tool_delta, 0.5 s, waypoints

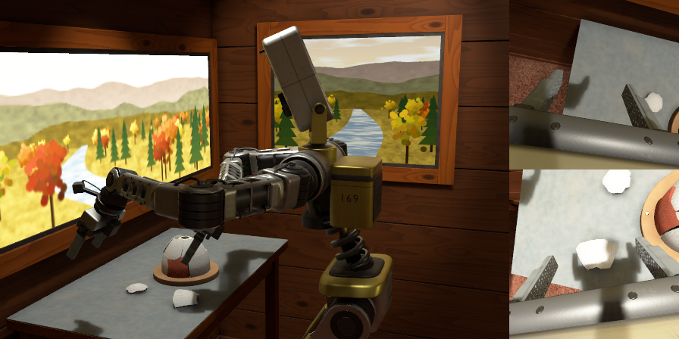R -183 506 1462, -53 84 -9, 2 12 99, 108. L -417 435 1320, -53 82 21, 37 0 93, 83. Base. Camera 631, 0 18 98, 100 1 0

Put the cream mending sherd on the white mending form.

R480485542505494433500 B500500500
